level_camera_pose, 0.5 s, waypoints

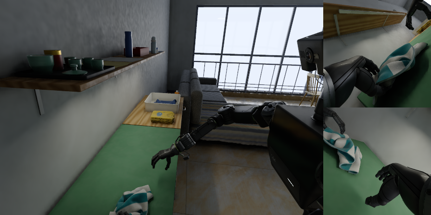R 6 637 792, -26 96 -3, -96 -26 -9, 57, tips 13 4 104, 18 74 106, 3 74 105, -10 75 102, -23 76 91. L -131 682 504, -42 69 59, 40 72 -57, 40, tips 13 -13 104, 18 -65 105, 4 -66 105, -10 -67 102, -23 -64 92. Base. Camera 1500, 1 35 94, 100 -2 0
R502659448474596497404474491057t500500500i500500500m500500500r500500500l500500500 L467670376458569559540572443040t500500500i500500500m500500500r500500500l500500500 B500500500

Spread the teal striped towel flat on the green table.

R502659448474597498404474491057l500500501 L468671375458569559540572443024t500493500i500510500m500510500r500510500l500509500
